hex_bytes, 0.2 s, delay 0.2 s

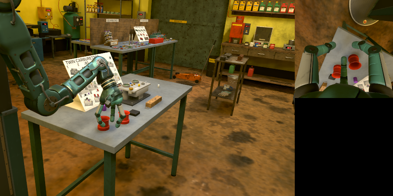R -123 452 893, 0 100 0, -86 0 50, 50, tips 0 -33 152, 29 17 153, -29 16 153. Base. Camera 545, 2 35 94, 100 -7 0

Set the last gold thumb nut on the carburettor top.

800800800800800800A958008008008008008008008008006407FC83D
